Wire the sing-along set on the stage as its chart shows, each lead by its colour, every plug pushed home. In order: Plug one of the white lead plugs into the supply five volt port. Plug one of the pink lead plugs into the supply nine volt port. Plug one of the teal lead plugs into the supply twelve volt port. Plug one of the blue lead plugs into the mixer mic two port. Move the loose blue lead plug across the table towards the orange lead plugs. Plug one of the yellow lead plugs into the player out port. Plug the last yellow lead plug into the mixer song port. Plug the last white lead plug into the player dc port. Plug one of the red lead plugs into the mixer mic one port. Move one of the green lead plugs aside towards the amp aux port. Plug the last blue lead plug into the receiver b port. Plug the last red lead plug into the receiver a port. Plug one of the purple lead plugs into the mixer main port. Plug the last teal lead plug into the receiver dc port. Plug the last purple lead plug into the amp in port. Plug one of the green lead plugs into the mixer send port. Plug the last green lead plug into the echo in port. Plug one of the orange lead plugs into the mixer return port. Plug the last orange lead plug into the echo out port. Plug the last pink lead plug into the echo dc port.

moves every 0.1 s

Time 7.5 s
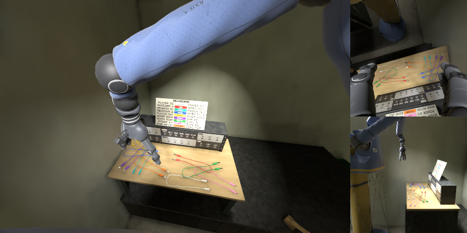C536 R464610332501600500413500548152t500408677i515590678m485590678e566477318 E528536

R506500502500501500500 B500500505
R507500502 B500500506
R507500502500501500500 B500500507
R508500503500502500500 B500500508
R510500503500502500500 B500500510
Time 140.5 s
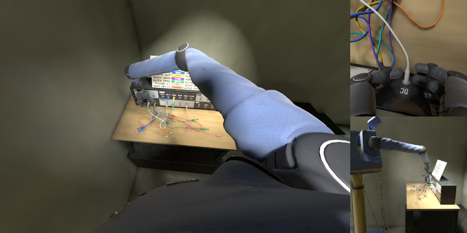C553 R440704434512599506401512504023t500477659i515522660m485522660e521570387 E481553

R499475478500500503500t500501500i500499500e509484504
R501473464500500506500e524484508
R505474454500504508500e533488509
R512478449499510508500e536495508
R523484451498520505500e535503505
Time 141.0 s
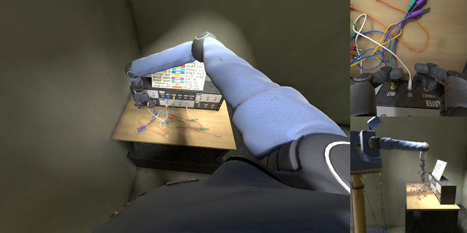C553 R441690416503600507401502510021t500478659i515521660m485522660e539561392 E481553

R534489456498529503500e535509503
R541493460498536501500e533501502
R546498464497538501500e528493502
R549502471497537501500e534500500
R554508479497535500500e541512498
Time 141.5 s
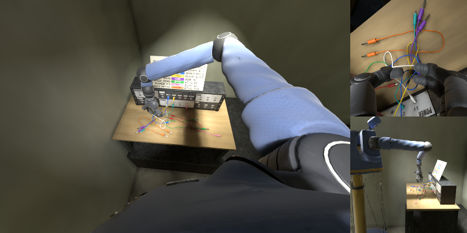C553 R464688395502600504429499570021t500478659i515521660m485522660e563562394 E481553

R554514489498531500500e541517496
R551519496498527500500e538517495
R541515500499522501500e529511495
R532514499499516500500e519509496
R521508500500510500500
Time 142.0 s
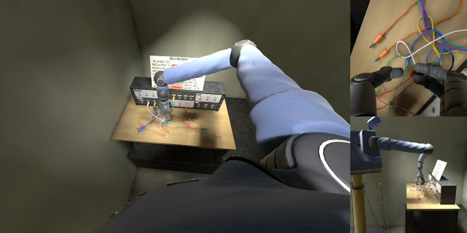C553 R485695393502600501463500593021t500478659i515521660m485522660e585568390 E481553

R512504500500505500500
R506502500500502500500
hold
hold
R501501499
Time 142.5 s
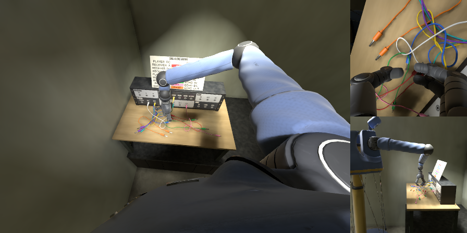C553 R487695393502600501466500594021t500478659i515521660m485522660e588569390 E481553

hold
hold
R503500499500493500500
R505499499500484500500
R507498498500473500500
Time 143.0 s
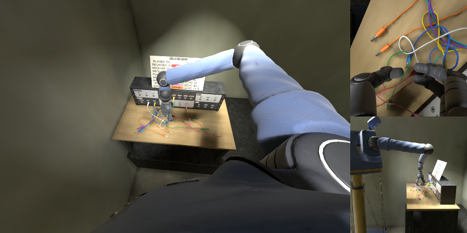C553 R488695393502600501451500587021t500478659i515521660m485522660e588568390 E481553

R508498498500463500500e493486503
R509497498501457500500
R510497499501455500500
R510497500501454500500
R510499502501453499500e496485502
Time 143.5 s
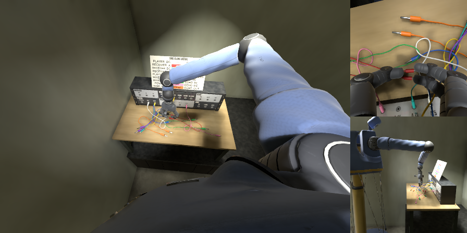C553 R492693393501600503406500534021t500478659i515521660m485522660e592562390 E481553

R509499504501453500500e496486501
R509500506501453500500e499486501
R509502507501454500500e500489501
R509502508501456501500
R508500511501457501500
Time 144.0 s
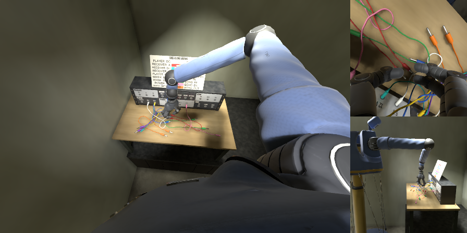C553 R496693396497600505412500452021t500478659i515521660m485522660e595554389 E481553

R508502512501458501500e497488502
R506503510500464500500
R504502508500472500500
R503502505500481501500
R503501503501489501500
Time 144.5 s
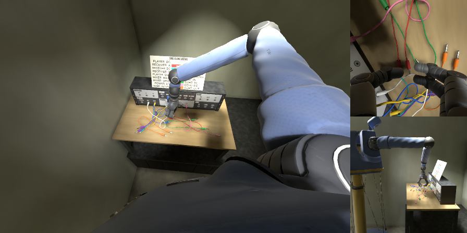C553 R498694401495600502453499412021t500478659i515521660m485522660e597551389 E481553

R503501501
R502500500500499500500
hold
hold
hold
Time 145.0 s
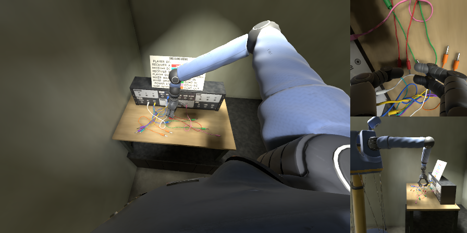C553 R498694402494600502457500410021t500478659i515521660m485522660e597551388 E481553

hold
R506506501500499500500
R511513504499497499500
R518521507498494498500
R523527509497493498500
